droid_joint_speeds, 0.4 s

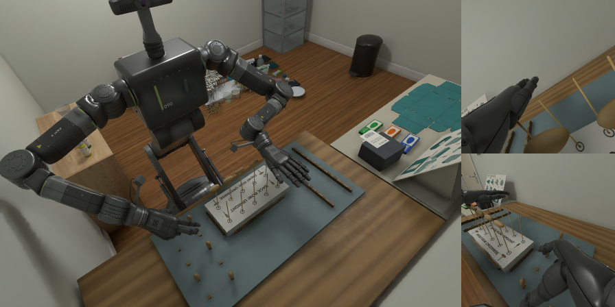R joints 74 74 -90 109 -70 32 -171, 428 -226 102, -19 54 -82, 94 34 1, 96, tips 16 -12 123, 24 104 125, 6 106 126, -10 40 66, -22 39 60. L joints 48 37 -62 115 -3 -72 72, 542 113 117, 50 -5 -86, -87 -2 -50, 29, tips 56 -104 74, 27 -143 97, 4 -153 102, -18 -145 97, -40 -123 85. Torso joints 303. Base. Camera 929 -308 878, -59 35 -72, 60 80 -10

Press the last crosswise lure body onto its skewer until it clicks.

[0.00, 0.00, 0.00, 0.00, 0.00, 0.00, 0.01, 0.00, 0.000, 0.000, 0.000, 0.000, 0.000, 0.000, 0.000, 0.000, 0.000, 0.000, 0.000, 0.000, 0.000, 0.000, 0.000, -0.51, -0.31, 0.67, 0.00, -0.10, 0.12, -0.60, 0.70, 0.000, 0.000, 0.000, 0.000, 0.000, 0.000, 0.000, 0.000, 0.000, 0.000, 0.000, 0.000, 0.000, 0.000, 0.000, -0.001, 0.000, 0.000, 0.000]
